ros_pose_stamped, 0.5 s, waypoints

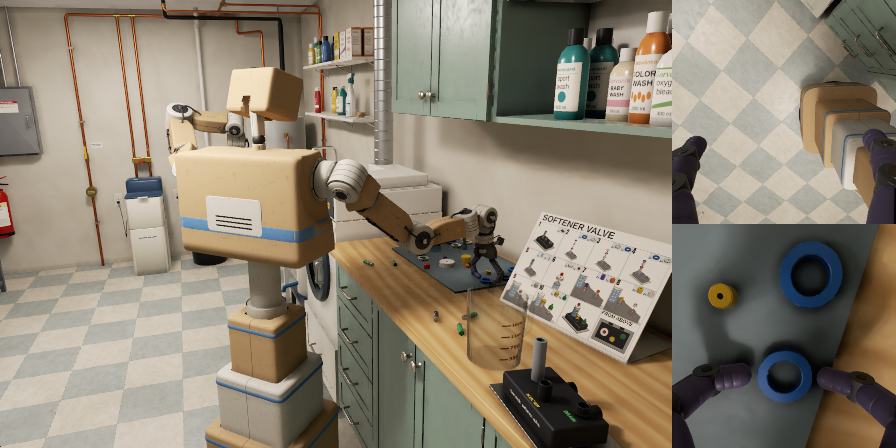R 455 -575 8, 10 -7 -99, -53 -85 0, 48, tips 0 -33 130, 0 32 131. L 365 368 227, 0 0 -100, 0 -100 0, 126, tips 0 75 146, 0 -74 147. Base. Camera -1166 -889 642, 85 46 -26, 47 -88 -2
right_pose: {position: {x: 0.4547, y: -0.5746, z: 0.0076}, orientation: {x: 0.959, y: -0.275, z: 0.060, w: 0.020}}
right_gripper: {position: 0.0485}
right_thumb: {thumb_x: 0.0000, thumb_y: -0.0326, thumb_z: 0.1303}
right_index: {index_x: 0.0000, index_y: 0.0325, index_z: 0.1307}
left_pose: {position: {x: 0.3652, y: 0.3679, z: 0.2268}, orientation: {x: 1.000, y: 0.000, z: -0.001, w: 0.000}}
left_gripper: {position: 0.1261}
left_thumb: {thumb_x: 0.0000, thumb_y: 0.0746, thumb_z: 0.1460}
left_index: {index_x: 0.0000, index_y: -0.0740, index_z: 0.1466}
base: {forward: 0.0000, left: 0.0000, turn_left: 0.000}

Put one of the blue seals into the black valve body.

right_pose: {position: {x: 0.4546, y: -0.5745, z: 0.0054}, orientation: {x: 0.959, y: -0.275, z: 0.059, w: 0.019}}
right_gripper: {position: 0.0228}
right_thumb: {thumb_x: 0.0000, thumb_y: -0.0252, thumb_z: 0.1294}
right_index: {index_x: 0.0000, index_y: 0.0239, index_z: 0.1295}
left_pose: {position: {x: 0.3654, y: 0.3675, z: 0.2270}, orientation: {x: 1.000, y: 0.000, z: -0.001, w: 0.000}}
base: {forward: 0.0000, left: 0.0001, turn_left: 0.001}
